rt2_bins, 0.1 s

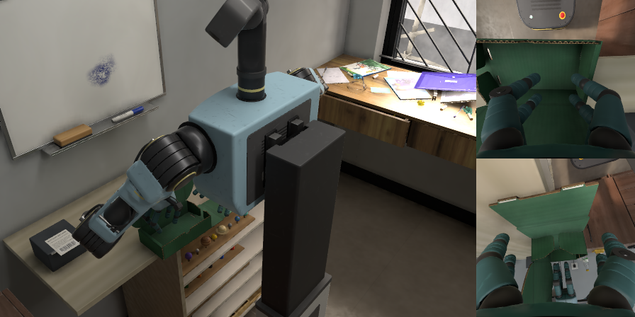R 332 -133 895, 7 72 -69, -98 19 9, 112, tips 19 -74 126, 19 74 127, -19 74 127, -19 -73 127. L 350 61 927, 4 0 -100, 4 100 0, 44, tips 18 30 131, 19 -30 131, -19 -30 131, -19 30 131. Base. Camera -526 713 1865, 55 -63 -55, -76 -65 0

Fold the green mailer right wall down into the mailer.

0 126 125 130 128 135 117 0 128 128 128 128 128 128 128 128 128 128 128 128 129 127 118 128 128 128 153 128 128 128 128 128 128 128 128 128 128 128 128 128 128 128
